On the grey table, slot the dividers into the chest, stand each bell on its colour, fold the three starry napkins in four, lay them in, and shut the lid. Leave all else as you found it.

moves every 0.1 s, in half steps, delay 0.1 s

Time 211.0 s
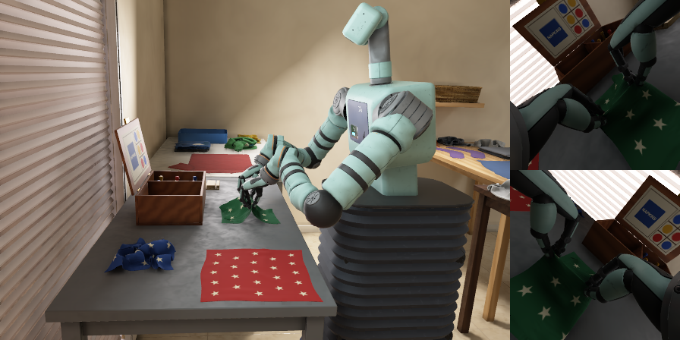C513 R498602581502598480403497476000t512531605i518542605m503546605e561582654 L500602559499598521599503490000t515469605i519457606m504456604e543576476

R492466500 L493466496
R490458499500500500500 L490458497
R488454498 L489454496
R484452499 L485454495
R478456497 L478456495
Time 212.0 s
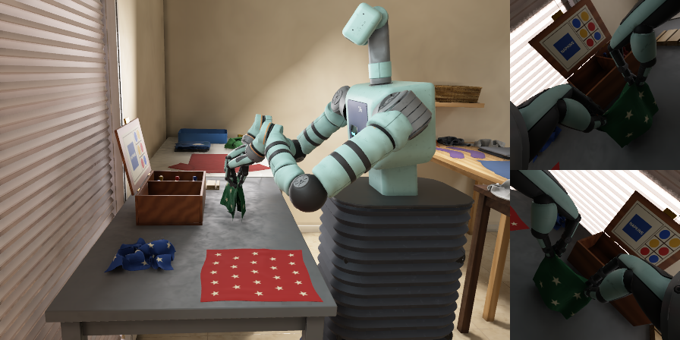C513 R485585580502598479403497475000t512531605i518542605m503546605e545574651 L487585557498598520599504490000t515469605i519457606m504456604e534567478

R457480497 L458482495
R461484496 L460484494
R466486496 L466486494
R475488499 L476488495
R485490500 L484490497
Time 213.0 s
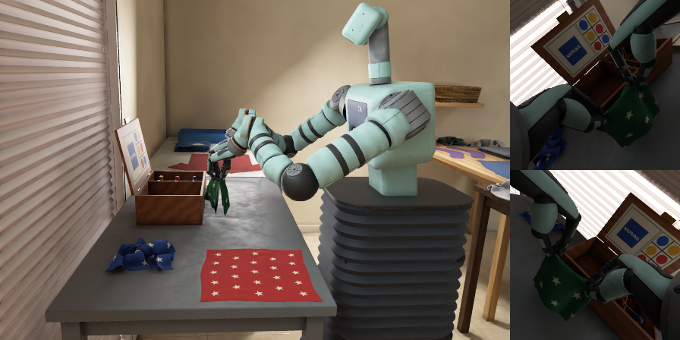C513 R472580579502598479403497476000t512531605i518542605m503546605e536569647 L475580556498598521599504490000t515469605i519457606m504456604e529560480

hold
hold
hold
hold
hold
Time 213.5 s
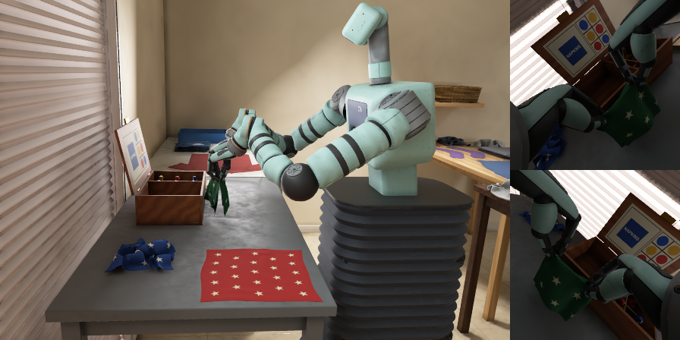C513 R472580579502598479403497476000t512531605i518542605m503546605e536569647 L474580556498598521599504490000t515469605i519457606m504456604e529560480

hold
R506502500499500502500 L505502497499500502500
R513508500500500506500 L511510499499500504500e504504493
R516514501500500508500 L517516499500500506500
R523520501500500508500 L521520500500500506500
R527520500500500506500 L527520502500500506500
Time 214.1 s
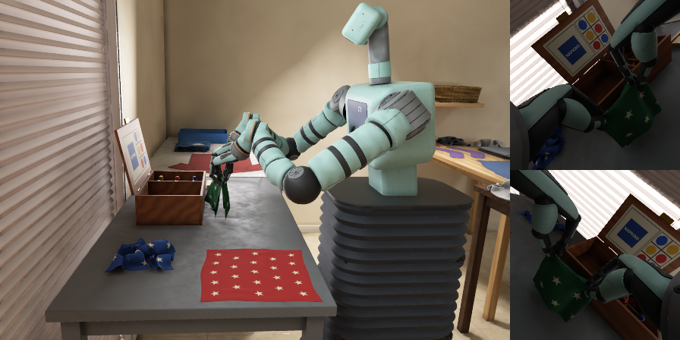C513 R475583579498598479403492476000t512531605i518542605m503546605e540572648 L477584556495598520599507490000t515469605i519457606m504456604e530562479

R531518501500500506500 L531518501500500506500
R533516502500500506500 L533516502500500506500
R533516502500500506500 L533516502500500506500
R531516501500500506500 L533516502498500506500
R531518501 L531516501499500504500
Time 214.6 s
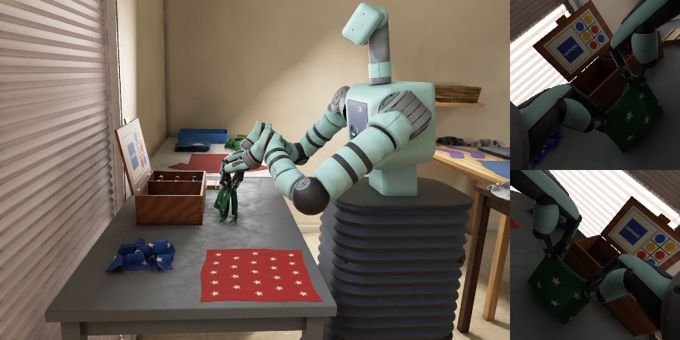C513 R483589579491597479404486476000t512531605i518542605m503546605e548577650 L485589557489597520599514491000t515469605i519457606m504456604e535568477

R530520503499500504500 L531518501501500504500
R530520503500500506500 L529520501500500506500
R529520501500500508500 L529522501500500508500
R527520500500500508500 L527522500500500508500e515512492
R527522502500500506500 L527520500498500506500
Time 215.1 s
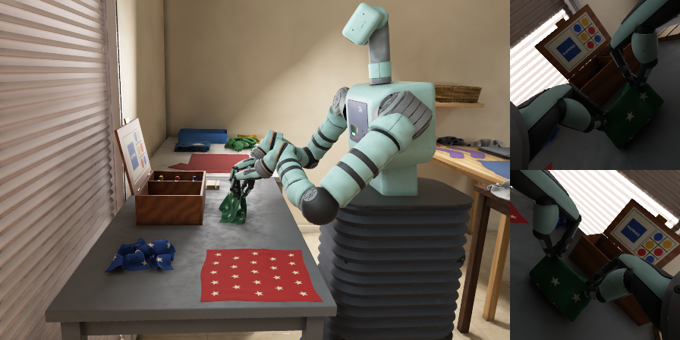C513 R491596580485596478405480476000t512531605i518542605m503546605e561582653 L493596558482596520597520491000t515469605i519457606m504456604e542574476

R527522502500500506500 L527522500498500506500
R527522502500500508500 L527522500500500506500
R529522503500500508500 L529522501500500506500
R529522503500500506500 L527520500500500508500
R527522502500500506500 L527520500500500508500
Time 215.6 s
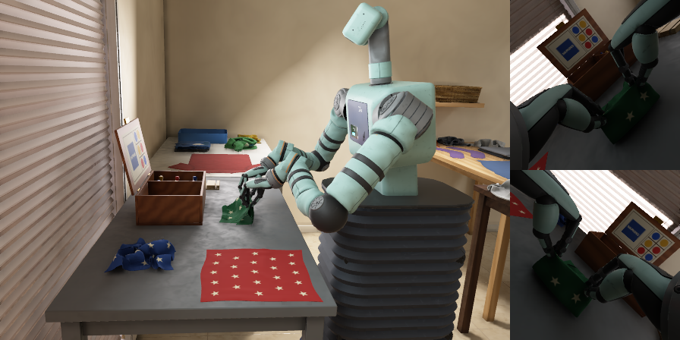C513 R498602581479595478407474476000t512531605i518542605m503546605e570585655 L499602558476595519596526491000t515469605i519457606m504456604e546578475

R527522502500500506500 L527522500498500506500
R527522502500500506500 L527522500500500506500
R527522502500500508500 L527522500500500508500e512506495
R527522502500500508500 L529522501500502508500e512506495
R527518502 L525518499e515510498
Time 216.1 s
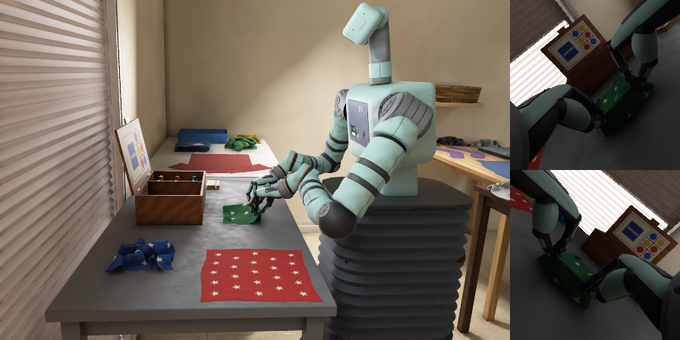C513 R505610581472593477409467476000t512531605i518542605m503546605e583586656 L507610559469593519594533490000t515469605i519457606m504456604e552582474

R525514501499500502500 L523514501499500502500e513510500
R516508501 L516508501
R510504501 L513504500
R506500500
hold
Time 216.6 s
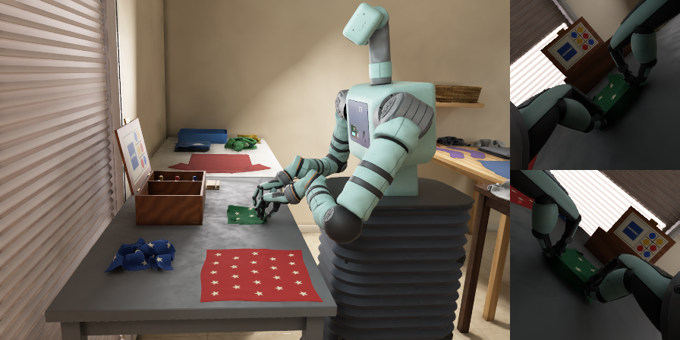C513 R509612582471593477409466476000t512531605i518542605m503546605e588586656 L511612559468593518593534490000t515469605i519457606m504456604e555584474

hold
R506498500 L504498499
R510500501499500502500 L509498499499500502500
R515500500501500504500 L515498498
R516498501501500504500 L519500500501500504500
R518500502501500504500 L521500500500500506500
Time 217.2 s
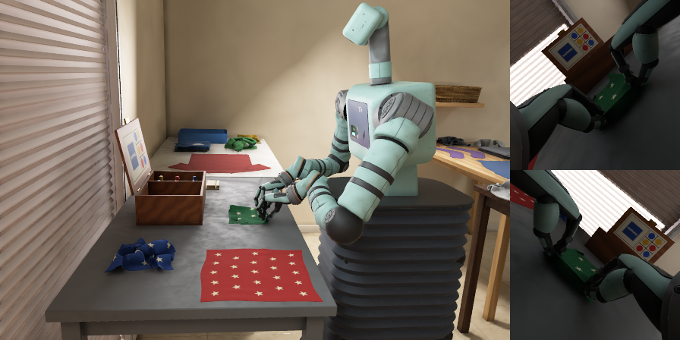C513 R511613582469592477410464476000t512531605i518542605m503546605e592586656 L513613559467593518593535490000t515469605i519457606m504456604e557585474

R520500502500500506500 L520500502500500506500
R519500500498500506500 L516500501
R515500500499500504500 L515500498499500504500
R512500502 L513500498
R508500500501500503500 L509498499
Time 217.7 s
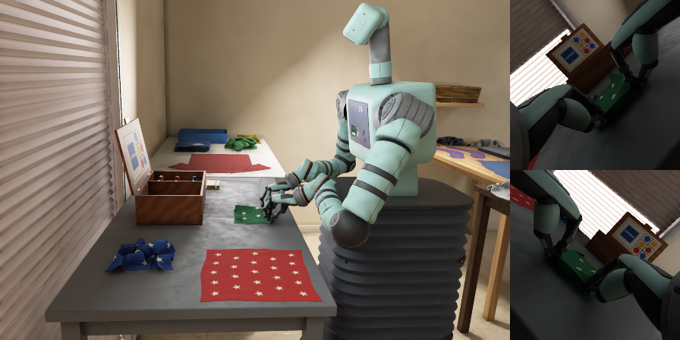C513 R515613582466591476411461476000t512531605i518542605m503546605e597586656 L517613560463591518591539490000t514469605i519457606m504456604e559587474

L504498499
R502500501500500500500
hold
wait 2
R503496499 L503494499
R504492499 L504490499e494496498
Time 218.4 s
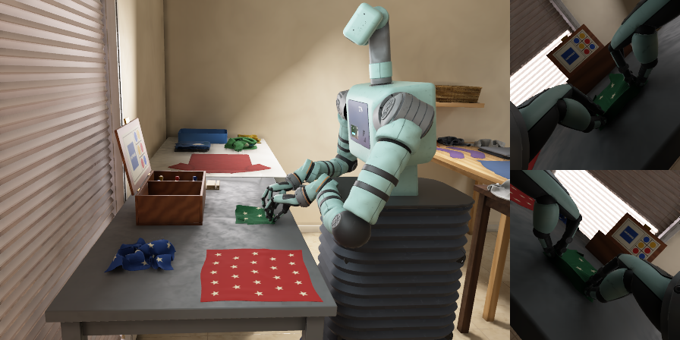C513 R516613582465591476412460476000t512531605i518542606m503546605e598585656 L518613560463591518591539490000t515469605i519457606m504456604e560587475

R506486500 L506486500501500503500
R506482500 L506484500
R510484501499500502500 L511484499499500502500
R513488500501500504500 L515488500499500504500
R516494501500500506500 L516494501500500506500
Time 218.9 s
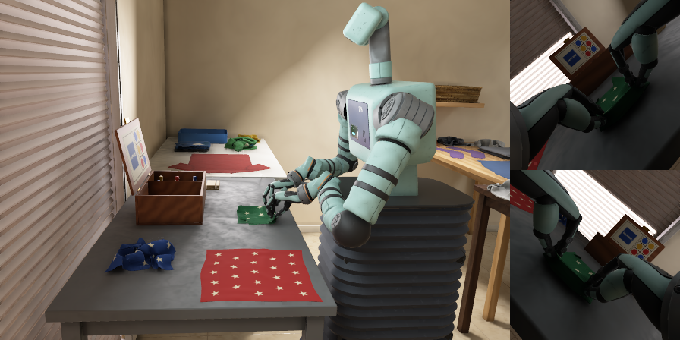C513 R518611582465591476412460476000t512531605i518542605m503546605e599585657 L519610560462591518591541490000t515469605i519457606m504456604e560587475

R518500502500500506500 L519500500500500506500
R516504501500500506500 L519504500500500506500
R515506500498500506500 L515504500500500506500
R511504499499500504500 L508504500
R506500500 L506502500499500502500
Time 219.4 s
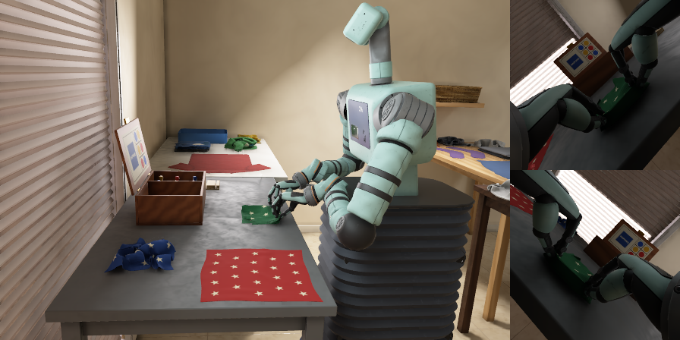C513 R522611582460588476414454477000t512531605i518542605m503546605e607584656 L523611560456588518588546490000t515469605i519457606m504456604e563589475

L504500499499500502500
L503498499
hold
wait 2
R503498499501500498500t502518493i498488495m500496498 L503496499501500496500t500483493i498513494m500501499
R504498499502500494500t501506497i499500499m500504499 L504496499500500492500t499495497i499501499m500494501
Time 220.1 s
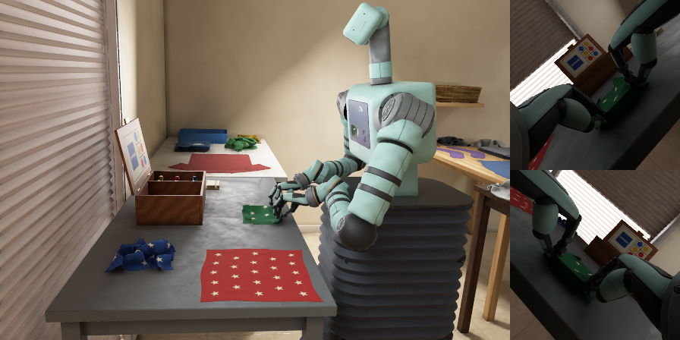C513 R522612582460588476414454477000t512531605i518542605m503546605e607584656 L524611560456588518588546490000t515469605i519457606m504456604e564589475

R508496500501500490500t501491499i500514500m500512500 L507496498501500490500t498509500i499485501m500485502
R508496500500500485500t501486500i501519501m500514501 L509496499500500485500t498515500i499482500m500484501e500500500
R508496500501500484500t501485501i501520500m500511501 L510496501502500482500t499516501i499483499
R511496499502500482500t500491500i500511499 L510496501502500482500t500509500i500492499
R511496499502500482500t500497500i500503499 L513496500502500482500t500503500
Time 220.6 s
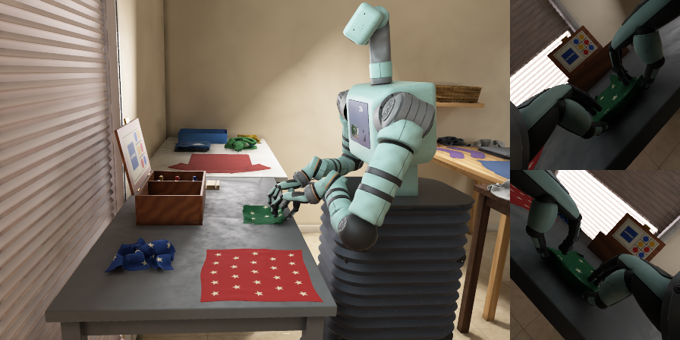C513 R524611583471593477409465476030t513519605i518561606m503561605e603584657 L526611560468593518594534490029t513482605i518439606m504440605e565590476

R511494499503500482500e477502506 L511496499502500482500
R510496501503500484500 L509496499500500485500
R508496500502500486500 L508496500502500486500
R506496500501500490500 L506496500501500490500
R504496499500500494500 L504498499500500494500
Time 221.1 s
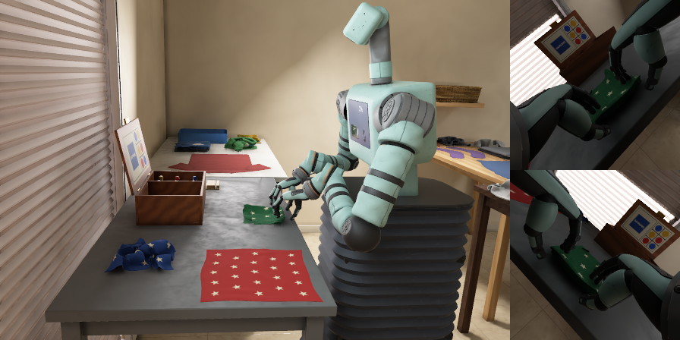C513 R527611583484596479405479476032t513517604i518562605m503562605e599584658 L529611560482596520597520491032t513483604i518438605m504439605e567591477

hold
hold
hold
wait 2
R499494497502500494500t500495500i500505500m500505500 L499488497502500494500t500505500i500495500m500494500e493498502
R495486496502498486500t500494500i500506500m500506500 L495478496502502488500t500506500i500494500e490498505
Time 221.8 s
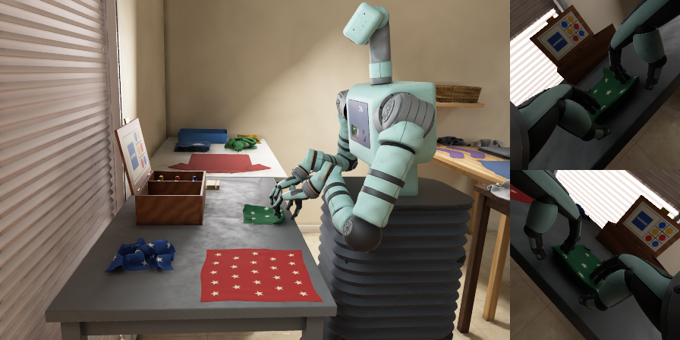C513 R527611583488597479405483476032t513517604i518562605m503562605e599584657 L529611560485597520598517491032t513483604i518438605m504438605e568591477

R492478493505496478500 L486468491501504484500e487496507
R488474490506494475500 L478464485500508481500
R486474483507490479500 L469470478497518489500
R485478474506484487500 L463476472495528496500
R481480461503476497500 L456478465494532500500
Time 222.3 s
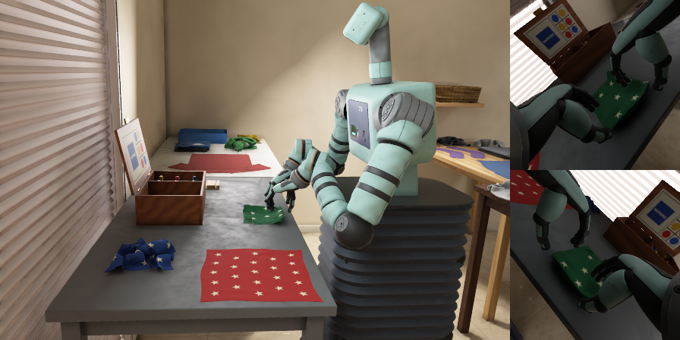C513 R524606580508598483405502469044t513511604i518567605m503568605e585588653 L523604557500598519598504480043t512489604i518432605m504433605e562589476

R477480451501470504500 L450478459496532501500
R477480438500468508500 L450482457496532501500
R481480431499468510500 L456486459495532503500
R491484441501468509500 L466492467497530503500
R503490451502466507500 L475496473497530503500
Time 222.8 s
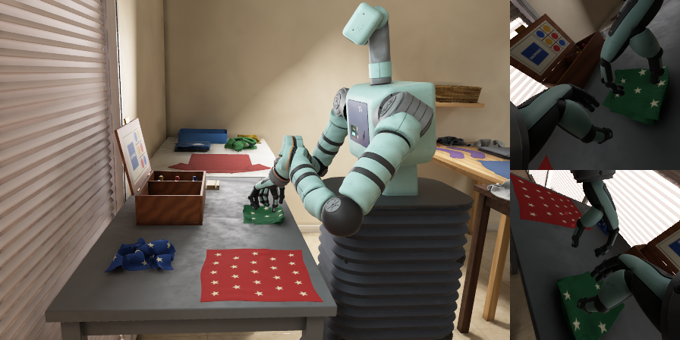C513 R518601563507599488420498440044t513511604i518567605m503568605e563588644 L509600545504599513585503448043t513489604i518432605m504433605e550572458

R510494453500466506500 L472496470497532503500
R512494454501466504500 L466496467497532503500
R516496448503466503500 L463496463497532503500
R518496443503466503500 L464498462497530503500
R518496441501468504500 L464498462496530505500
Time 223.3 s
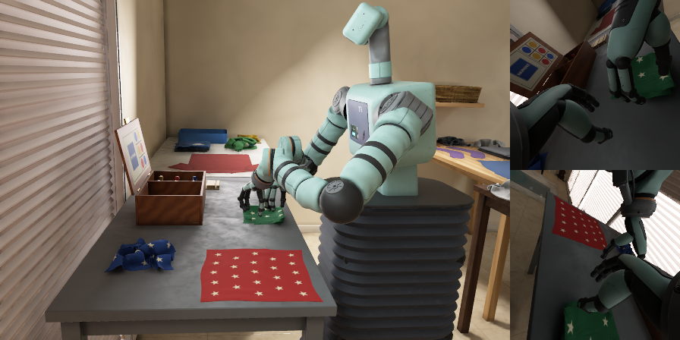C513 R521601551506600492441497419044t513511604i518567605m503568605e555587638 L501599537505599509568503427043t513489604i518432605m504433605e547563450

R518496443501468504500 L464496462496532505500
R518494443503466503500 L464498462497532503500
R516494442503466505500 L463498463497532503500
R515496444501468504500e474492450 L463496463494532505500
R517496445501468503500e476490449 L465496464494532505500
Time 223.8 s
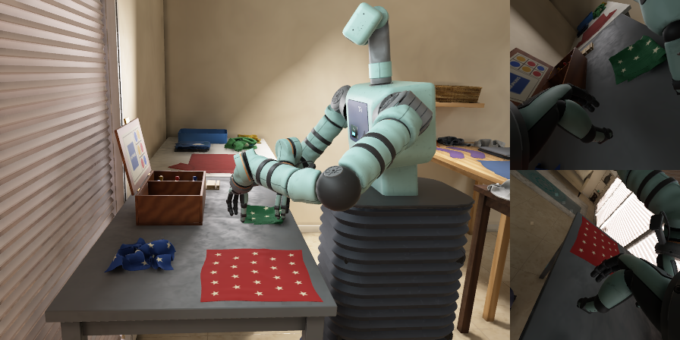C513 R525600534503600496470498405044t513511604i518567605m503568605e544584626 L490600526503600505543503410043t513489604i518432605m504433605e544554447

R518494443503468505500 L465496464496532505500
R520494443503468505500 L465498464497532503500
R518496449501470503500e466474456 L468496469497528503500
R514496456501474503500e461466465 L475496473497524503500
R509496469501480503500e475474473 L483496482497518503500
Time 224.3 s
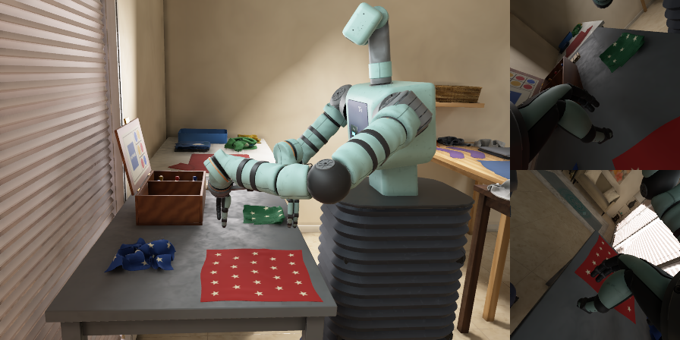C513 R530600519501600500500500400044t513511604i518567605m503568605e536579612 L480599516501600502515501401043t513489604i518432605m504433605e540551449

R508494481499488502500e489488482 L489496488497512503500
hold
L500496500
L499496502500500500500
hold
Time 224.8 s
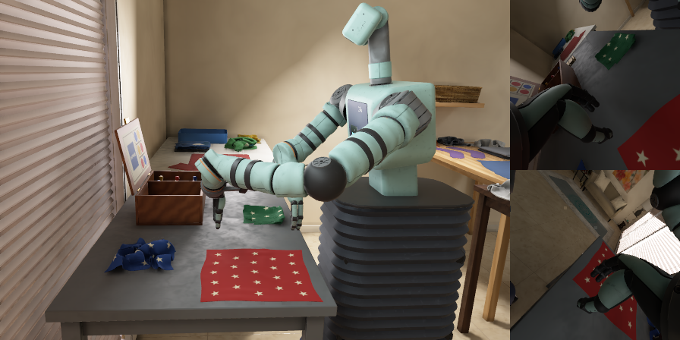C513 R531600515500600500507500400044t513511604i518567605m503568605e532576608 L477599513500600500507500400043t513489604i518432605m504433605e538551451

R502498501
hold
hold
R501496504 L503496503
hold
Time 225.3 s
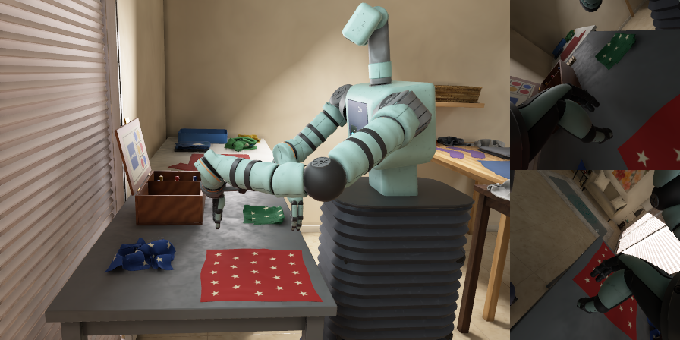C513 R531600515500600500507500400044t513511604i518567605m503568605e532576607 L477599513500600500507500400043t513489604i518432605m504433605e538551451

R501498504
hold
hold
hold
B500504500
B501514501
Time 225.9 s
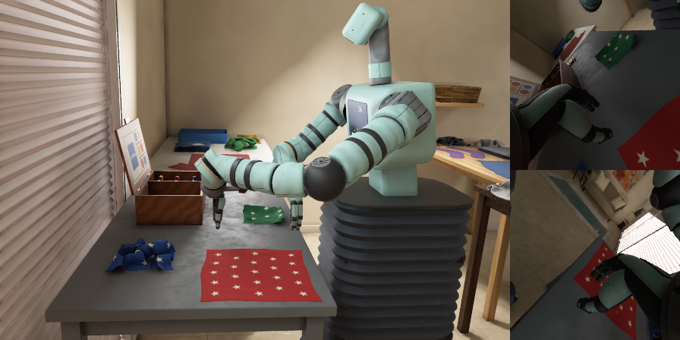C513 R530600515500600500507500400044t513511604i518567605m503568605e532576608 L477599513500600500507500400043t513489604i518432605m504433605e538551451

B501528501
B502541502
B502551502
B502556503
L502498501 B503556503
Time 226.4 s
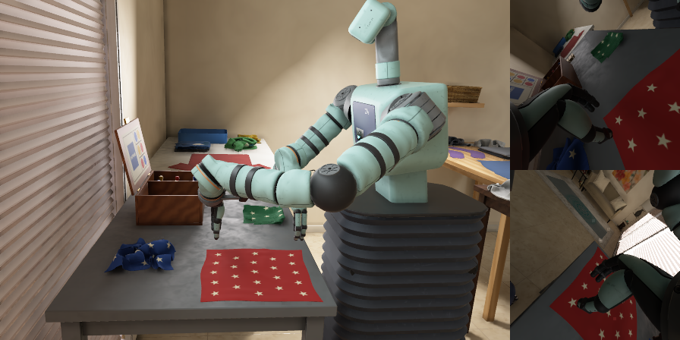C513 R531600494500600500508500400044t513511604i518567605m503568605e532576590 L478599492500600500508500400043t513489604i518432605m504433605e539551433

B503551502
R502496507 B502542502
B501530501
B500515501
hold
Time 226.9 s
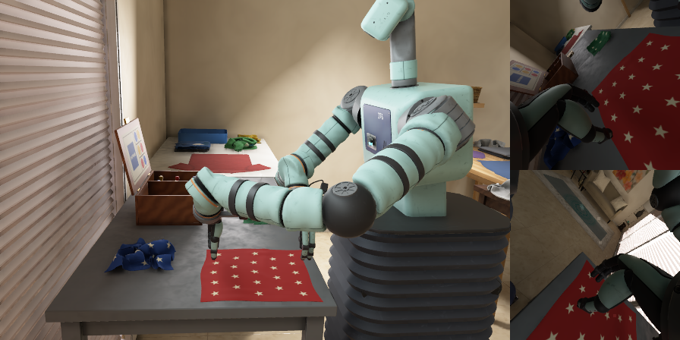C513 R532600470500600501508501400044t513511604i518567605m503568605e533576565 L479600467500600501508501400043t513489604i518432605m504433605e540551408

hold
hold
hold
hold
hold
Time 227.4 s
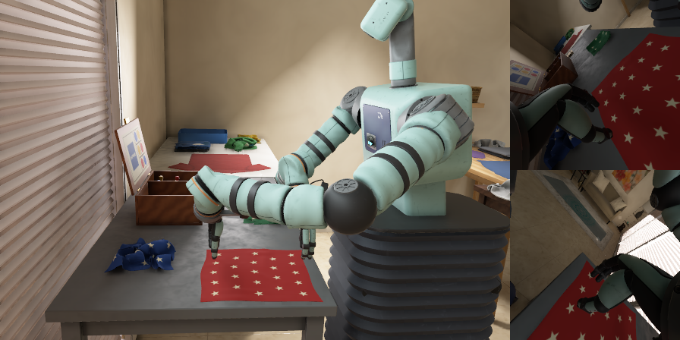C513 R532600470500600500509500400044t513511604i518567605m503568605e533576563 L479600467500600500508500400043t513489604i518432605m504433605e540551407

hold
hold
R501506504 L501506504
R498518506 L498518506
R496530507 L496530507
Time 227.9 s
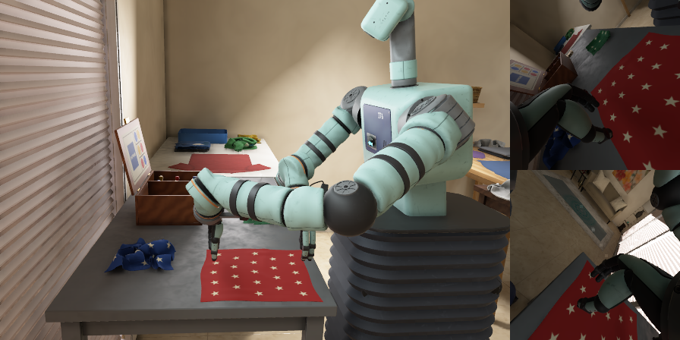C513 R532602471500600500508500400044t513511604i518567605m503568605e534577564 L478602468500600500508500400043t513489604i518432605m504433605e540552408

R495538509 L495538509
R495538509500502500500 L495538509498502499500
R495532509 L495534509
R498524508 L498524508
R499514504 L499514504
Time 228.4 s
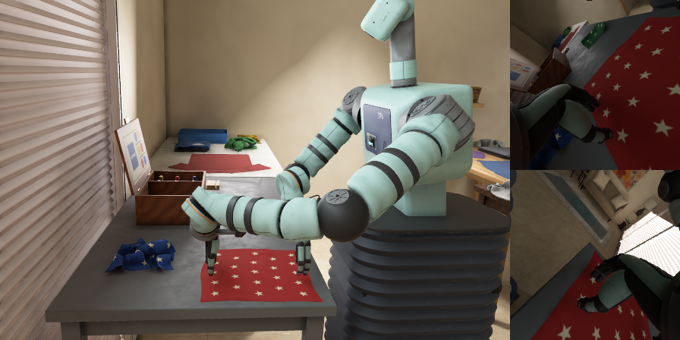C513 R530611473500600500508500400044t513511604i518567605m503568605e537580566 L477612470501600500507500400043t513489604i518432605m504433605e539556412

R499506502 L499504502
hold
hold
hold
R502498501498500499500
L504498501
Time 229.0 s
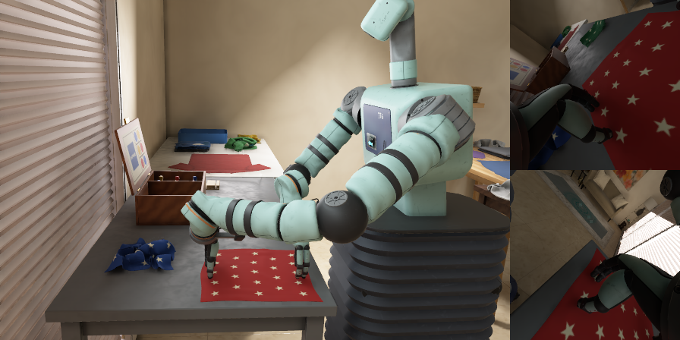C513 R530613473500600500508500400044t513511604i518567605m503568605e538580567 L476613470500600500508500400043t513489604i518432605m504433605e539557414

R501500503 L504500501
R501502503
R502502501 L501498503
R502502501
L502498501
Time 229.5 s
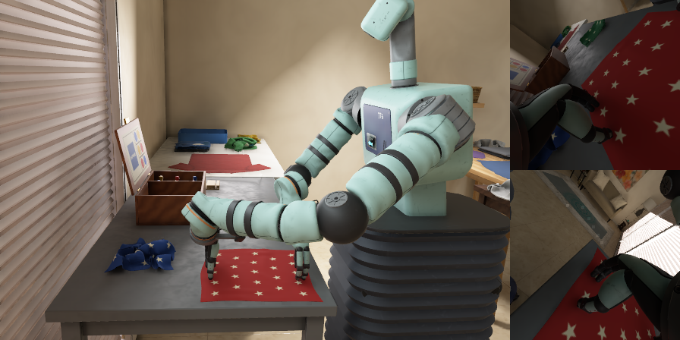C513 R530614473500600499508499400044t513511604i518567605m503568605e538581567 L477614470500600500508500400043t513489604i518432605m504433605e539558414

R501500503 L502500501
R501502503
hold
L502498501
Rm501500500
hold
Rt500499500
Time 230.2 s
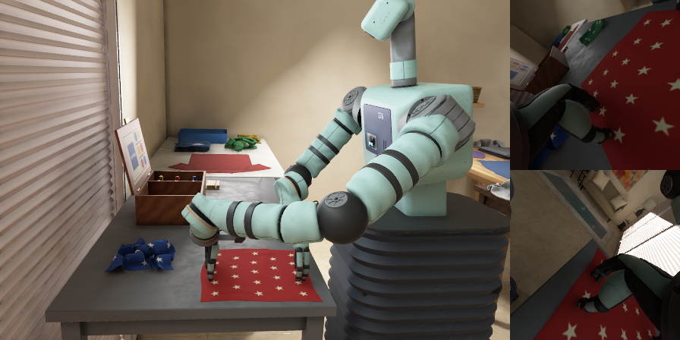C513 R530615473500600499508499400044t513511604i518567605m504568605e538581567 L477614470500600500508500400043t513489604i518432605m504433605e539558414

hold
Rt500505500i500495500m500495500 Lt500494500i500505500m500505500
hold
Ri500495500m500495500 Li500505500
Rt500504500i500495500m500495500 Lt500496500i500505500m500504500
Rt500504500i500495500m500495500 Lt500496500i500505500m500504500
Rt500504500i500495500m500495500 Lt500496500i500505500m500504500
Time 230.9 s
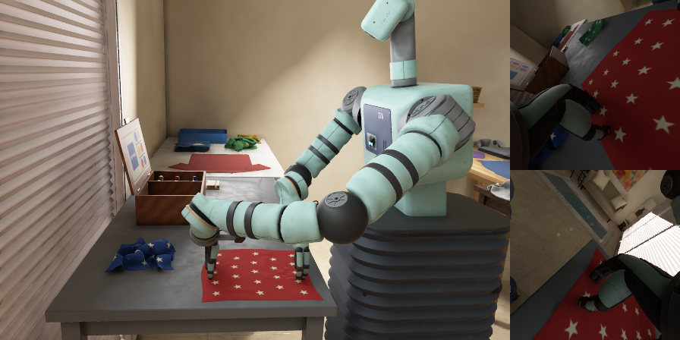C513 R530614473500600499508499400036t513514604i518562605m504562605e538581567 L477614470500600500508500400032t513483605i518438605m504438605e539558414

R502500501t500505500i500495500m500495500 Lt500496500i500506500m500504500
Rt500505500i500495500m500495500 Lt500496500i500506500m500504500
Rt500505500i500495500m500495500 Lt500495500i500506500m500504500
R501502503t500505500i500495500m500495500 Lt500495500i500506500m500504500
Rt500505500i500494500m500495500 Lt500495500i500506500m500504500
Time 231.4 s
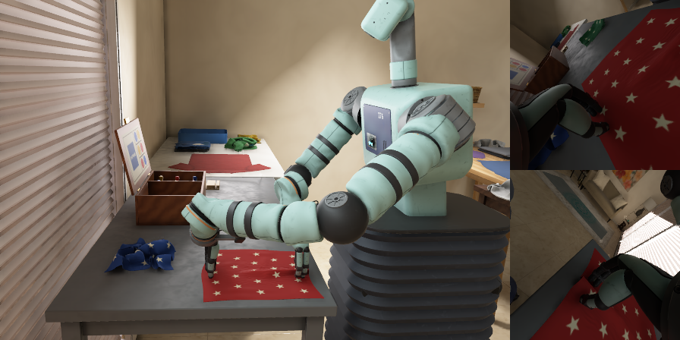C513 R530614473500600500508500400024t512519605i518555605m504554605e538581567 L477614470500600500508500400019t513477605i518447606m504444605e539558414

Rt500506500i500494500m500495500 Lt500495500i500506500m500504500
R502500501t500506500i500494500m500495500 Lt500495500i500506500m500504500
Rt500506500i500494500m500495500 Lt500495500i500506500m500504501
Rt500506500i500494500m500495500 Lt500495500m499505500
Rt500506500i500493499m500495500 L501498503t500495500m499505500
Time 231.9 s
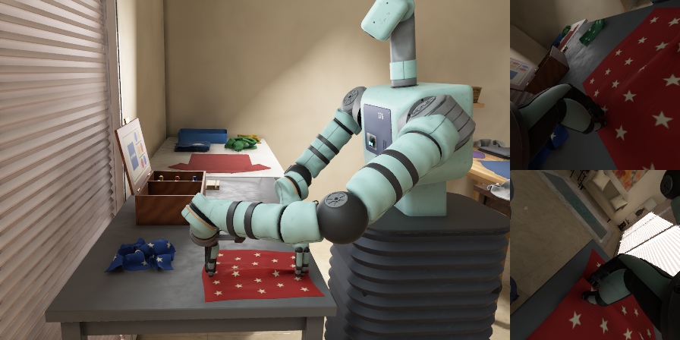C513 R530614473500600499508499400009t512525605i518547606m504546605e538581567 L477614470500600500508500400003t513469605i518456606m504451606e539558414

R501502503t500507500i500492498m500495500 L501500503t500495500m500506500
Rt501505500m499494500 L502502501t500497499i500504499m500501500
R501502503t501507498i499495498m500498499 Lt501490496i499509496m500503498
Rt502516495i498490496m500496498 Lt502482493i498513494m500505497
Rt503523492i497485494m501494497 Lt502479491i497515493m501506497
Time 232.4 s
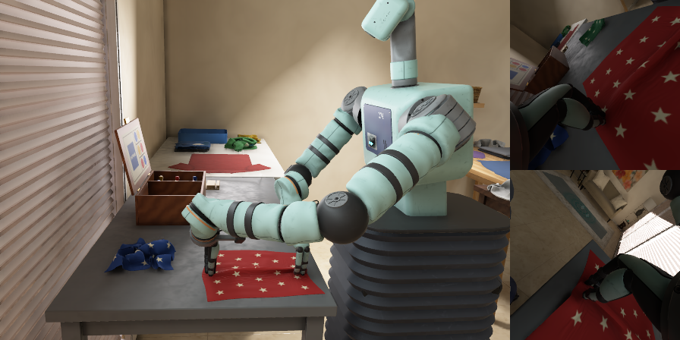C513 R530614473500600499508499400002t511528606i518543606m503540605e538581567 L477614470500600500508500400000t512465604i518460605m503457604e539558414

Rt504524491i498484493m501493497 Lt503481492
Rt504523491m500493496 L502500501i497514493
R501502503 L502502501
R501500503
hold
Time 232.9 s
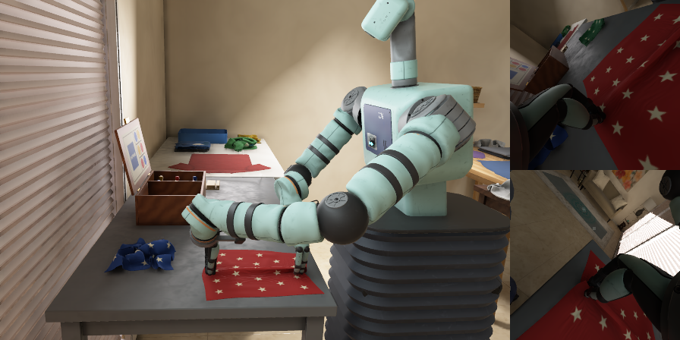C513 R530614473500600499508499400000t510531605i517540605m502540605e538581567 L477615470500600500508500400000t511462603i518462604m504458604e539558414

R500502500
hold
R501502503
hold
hold
hold
R501500503
hold
R502502501
hold
R501502503
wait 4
R501500503
hold
R502502501
hold
hold
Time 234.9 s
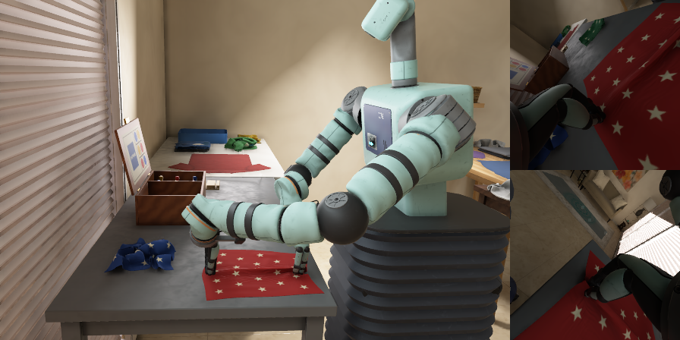C513 R530614473500600499508499400000t510531605i517540605m502540605e538581567 L477615470500600500508500400000t511462603i518462604m504458604e539558414

L501498503t504485493i498511494
L502494501t503494497i499502499m500497500
L502492501t502513501i501486502m499489501
R501502503 L502490501t502526501i501475501m499480501
L504490501t502526501i500476500
L504490501i499482499m500485500
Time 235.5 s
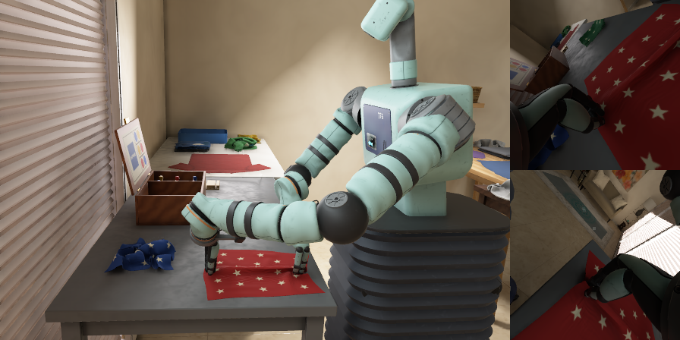C513 R530614473500600499508499400000t510531605i517540605m502540605e538581567 L477614470500600500508500400010t512472604i519450606m503447605e539558414

hold
L501498503
L501502503i500499500
L502504501
L502502501
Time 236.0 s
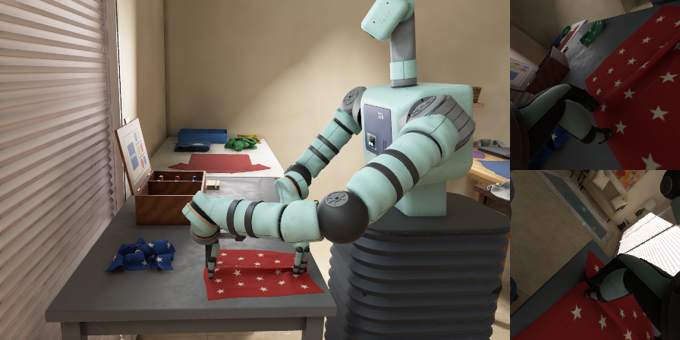C513 R530614473500600499508499400000t510531605i517540605m502540605e538581567 L477613470500600500508500400044t513489604i518432605m503432605e539558414

L502500501
L502500501
hold
hold
hold
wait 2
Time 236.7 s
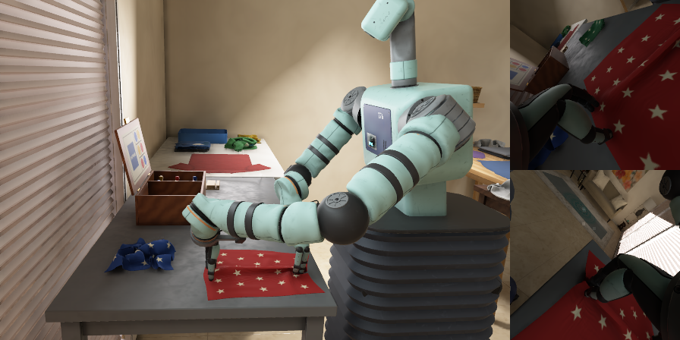C513 R530614473500600499508499400000t510531605i517540605m502540605e538581567 L477614470500600500508500400044t513490604i518432605m503432605e539558414

L502500501
L502502501
L502502501
L502502501500500500500
hold
L502502501
Lm500500501
Lt500499501
Li500500501
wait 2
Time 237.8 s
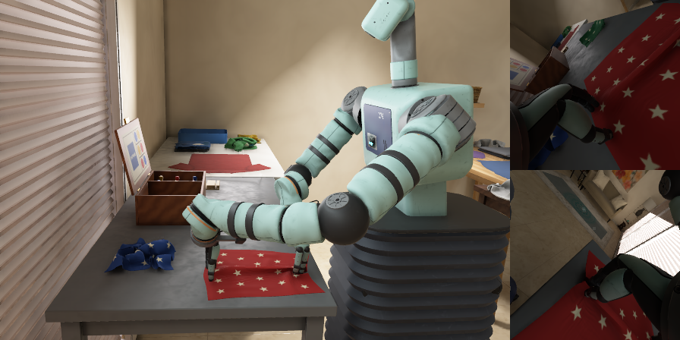C513 R530614473500600499508499400000t510531605i517540605m502540605e538581567 L477614470500600500508500400044t512489605i518433606m503433605e539558414

hold
Lt500497499i500504499m500503500
Lt500495500i500506500m500505500
Lm500505500
Lt500495500i500505500m500505500
L503502499t500495500i500506500m500505500
Lt500495500i500507500m500505500
